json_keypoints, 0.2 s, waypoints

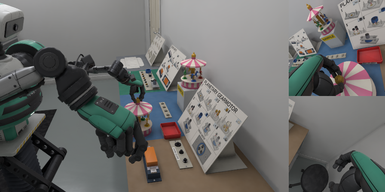R 498 -401 1210, -1 -1 -100, 98 -18 -1, 34, tips 15 22 124, 24 72 126, 6 71 125, -10 40 66, -21 39 60. L 495 281 997, 1 0 -100, -74 -67 -1, 18, tips 16 -29 124, 24 -62 125, 6 -63 124, -10 -40 64, -21 -39 58. Base. Camera 561 -768 1512, -3 90 -43, 100 1 -4
{"right": {"points": [498.9, -400.4, 1329.6, 471.5, -396.2, 1209.7, 524.8, -405.8, 1209.4], "thumb": [15.0, 22.3, 124.1], "index": [24.2, 71.6, 125.7], "middle": [5.8, 71.1, 125.2], "ring": [-10.0, 40.3, 65.9], "little": [-21.0, 39.1, 59.8]}, "left": {"points": [493.8, 280.9, 1116.9, 481.3, 268.6, 996.6, 509.5, 294.1, 997.1], "thumb": [15.6, -29.3, 123.6], "index": [23.7, -61.9, 125.0], "middle": [6.2, -62.6, 124.2], "ring": [-9.8, -40.0, 64.1], "little": [-21.2, -39.4, 57.7]}, "base": [0.0, 0.0, 0.000]}

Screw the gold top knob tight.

{"right": {"points": [498.7, -400.1, 1329.7, 471.3, -396.0, 1209.8, 524.6, -405.6, 1209.5], "thumb": [15.1, 22.3, 124.1], "ring": [-10.1, 40.4, 65.5], "little": [-20.6, 39.1, 59.8]}, "left": {"points": [493.9, 280.8, 1108.5, 486.8, 274.4, 988.4, 504.2, 288.1, 988.6], "thumb": [16.7, -45.8, 119.1], "index": [22.2, -52.9, 122.5], "middle": [6.2, -55.1, 121.7], "ring": [-9.8, -40.0, 61.2], "little": [-20.2, -39.9, 55.3]}}
